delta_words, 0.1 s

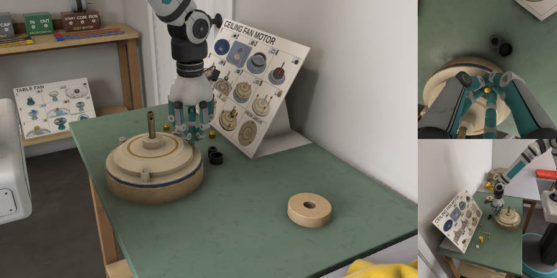R -45 425 847, -1 100 1, 2 1 -100, 11, tips 0 -12 145, 8 -9 144, 12 7 146, -2 15 145, -14 -1 146. Base. Camera 511, -1 46 89, 100 1 0

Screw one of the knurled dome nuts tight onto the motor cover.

R left 1 up 2 near 1 cw 20 close 11t500517490i484517485m474487482r502473484l528496482 B500500500
